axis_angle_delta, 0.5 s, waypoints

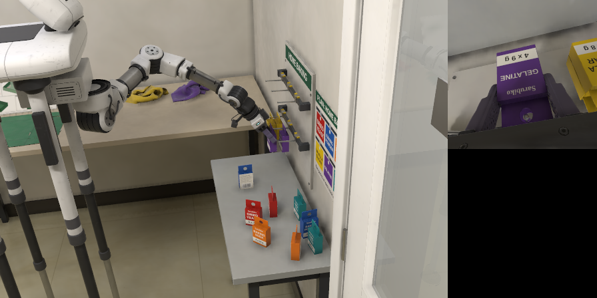R 866 145 200, 57 -2 -82, 2 100 -1, 55. Base. Camera 506 -1520 1093, 9 87 -48, 99 -14 -7

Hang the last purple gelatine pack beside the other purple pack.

position: 2.0 -0.1 -0.4; rotation: 0.38 0.91 -0.16 0.5; gripper: 5.3
base: 0.0 0.0 0.0
